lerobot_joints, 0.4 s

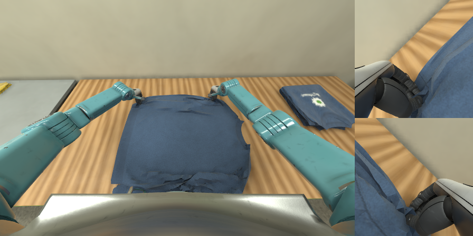R joints 58 14 -43 39 31 -44 17, 678 -231 14, 1 0 -100, 100 3 1, 0, tips 17 44 121, 21 58 125, 4 56 124. L joints 60 27 -66 56 37 -45 39, 648 241 15, 1 -1 -100, -100 -2 -1, 0, tips 17 -44 120, 20 -59 124, 4 -58 124. Torso joints 340. Base. Head 0 55. Camera 128 0 585, 57 0 -82, 0 -100 0
{"right_j1.pos": 57.9, "right_j2.pos": 14.1, "right_j3.pos": -43.3, "right_j4.pos": 39.3, "right_j5.pos": 30.7, "right_j6.pos": -44.1, "right_j7.pos": 17.4, "right_grip.pos": 0, "right_thumb_x.pos": 16.6, "right_thumb_y.pos": 43.7, "right_thumb_z.pos": 121.1, "right_index_x.pos": 20.8, "right_index_y.pos": 58.5, "right_index_z.pos": 124.5, "right_middle_x.pos": 3.9, "right_middle_y.pos": 56.4, "right_middle_z.pos": 124.0, "left_j1.pos": 59.9, "left_j2.pos": 26.6, "left_j3.pos": -66.4, "left_j4.pos": 56.4, "left_j5.pos": 37.3, "left_j6.pos": -45.3, "left_j7.pos": 39.5, "left_grip.pos": 0, "left_thumb_x.pos": 16.9, "left_thumb_y.pos": -44.1, "left_thumb_z.pos": 120.5, "left_index_x.pos": 20.4, "left_index_y.pos": -59.0, "left_index_z.pos": 124.3, "left_middle_x.pos": 4.4, "left_middle_y.pos": -58.3, "left_middle_z.pos": 123.8, "t1.pos": 340.1, "forward.pos": 0.0, "left.pos": 0.0, "turn_left.pos": 0.0, "pan.pos": 0.1, "tilt.pos": 55.1}

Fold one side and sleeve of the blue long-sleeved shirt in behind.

{"right_j1.pos": 57.4, "right_j2.pos": 14.4, "right_j3.pos": -43.4, "right_j4.pos": 39.9, "right_j5.pos": 30.7, "right_j6.pos": -44.6, "right_j7.pos": 17.5, "right_grip.pos": 0, "right_thumb_x.pos": 18.5, "right_thumb_y.pos": 65.3, "right_thumb_z.pos": 110.6, "right_index_x.pos": 19.5, "right_index_y.pos": 39.6, "right_index_z.pos": 116.5, "right_middle_x.pos": 4.3, "right_middle_y.pos": 48.5, "right_middle_z.pos": 120.4, "left_j1.pos": 59.2, "left_j2.pos": 27.2, "left_j3.pos": -66.5, "left_j4.pos": 57.5, "left_j5.pos": 36.9, "left_j6.pos": -45.7, "left_j7.pos": 40.1, "left_grip.pos": 0, "left_thumb_x.pos": 18.4, "left_thumb_y.pos": -63.9, "left_thumb_z.pos": 111.6, "left_index_x.pos": 19.9, "left_index_y.pos": -40.1, "left_index_z.pos": 116.9, "left_middle_x.pos": 4.7, "left_middle_y.pos": -49.6, "left_middle_z.pos": 120.8, "t1.pos": 339.6, "forward.pos": -0.1, "left.pos": -0.2, "turn_left.pos": 0.0, "pan.pos": -0.1, "tilt.pos": 55.0}
